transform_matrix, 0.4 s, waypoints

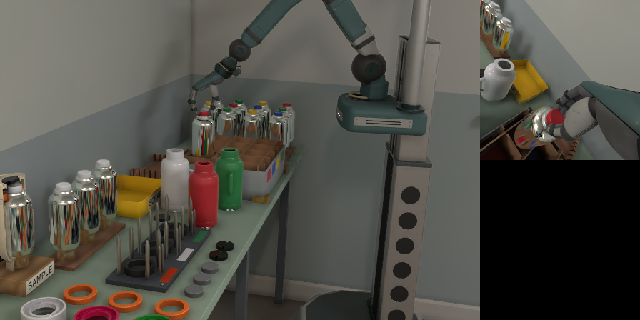R 608 85 264, 1 0 -100, 99 12 1, 27, tips 15 25 124, 24 66 125, 7 68 125. Base. Camera 312 2149 689, 8 -96 -27, -100 -9 4
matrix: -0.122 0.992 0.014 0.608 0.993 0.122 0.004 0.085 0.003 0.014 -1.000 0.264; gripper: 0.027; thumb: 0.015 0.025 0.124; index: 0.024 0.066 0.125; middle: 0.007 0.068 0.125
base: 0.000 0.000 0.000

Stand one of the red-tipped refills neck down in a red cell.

matrix: -0.122 0.992 0.016 0.608 0.992 0.122 0.005 0.084 0.003 0.016 -1.000 0.214; gripper: 0.012; thumb: 0.016 0.043 0.119; index: 0.022 0.055 0.122; middle: 0.006 0.060 0.122
